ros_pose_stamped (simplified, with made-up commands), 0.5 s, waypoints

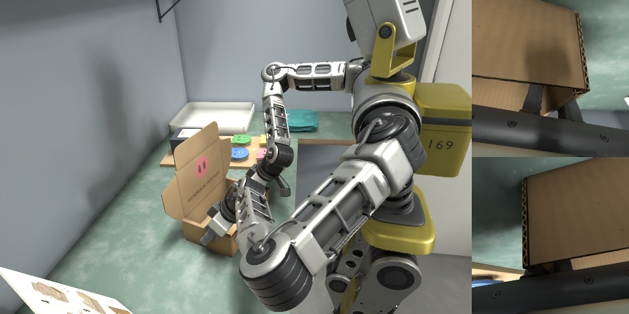R 396 -23 26, 54 -11 -83, 20 98 0, 9. L 441 203 41, 59 1 -81, 13 99 11, 19. Base. Camera 142 763 643, 29 -82 -50, -95 -30 -6
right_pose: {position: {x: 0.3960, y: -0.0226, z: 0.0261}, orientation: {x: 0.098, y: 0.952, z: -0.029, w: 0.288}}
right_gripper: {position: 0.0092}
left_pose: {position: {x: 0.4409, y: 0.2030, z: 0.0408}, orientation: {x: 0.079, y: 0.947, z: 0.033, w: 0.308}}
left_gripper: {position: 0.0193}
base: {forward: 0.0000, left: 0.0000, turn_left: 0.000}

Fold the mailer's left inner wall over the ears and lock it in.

right_pose: {position: {x: 0.3969, y: -0.0221, z: 0.0211}, orientation: {x: 0.099, y: 0.952, z: -0.029, w: 0.288}}
right_gripper: {position: 0.0067}
left_pose: {position: {x: 0.4424, y: 0.2049, z: 0.0087}, orientation: {x: 0.076, y: 0.951, z: 0.044, w: 0.297}}
left_gripper: {position: 0.0095}
